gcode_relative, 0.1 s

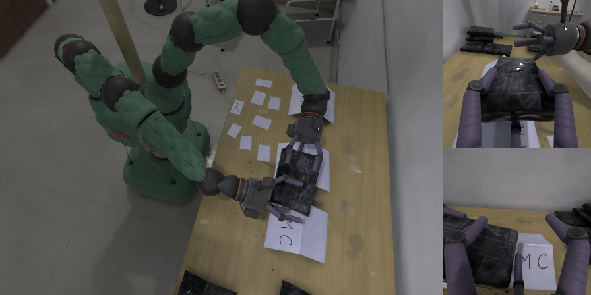R 368 664 148, -2 99 -15, 82 11 57, 102. L 242 661 129, 97 -6 -22, 6 -86 51, 78. Camera 587 512 825, -45 -12 -89, -25 97 0

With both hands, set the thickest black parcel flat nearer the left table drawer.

T1 G91 G1 X-9.5 Y10.0 Z-1.9 A0.0 B-0.1 C-0.3 S102.0
T2 G91 G1 X-9.7 Y16.9 Z-3.2 A-3.8 B0.3 C0.4 S68.2
